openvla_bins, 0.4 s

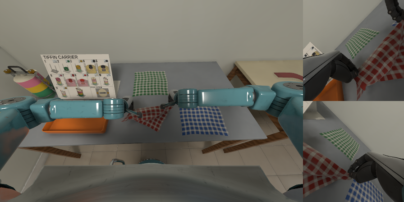R 115 19 583, 1 58 81, 0 -81 58, 0, tips 15 48 121, 24 53 125, 3 54 125. L -116 52 569, 0 58 82, 1 82 -58, 0, tips 15 -47 121, 20 -53 125, 3 -53 125. Base. Head 0 55. Camera 612, 0 -57 -82

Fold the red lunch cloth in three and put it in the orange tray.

128 123 157 129 125 124 0 128 128 128 128 128 128 128 128 128 129 128 153 128 124 123 0 128 128 128 128 128 128 128 128 128 128 128 128 128 128
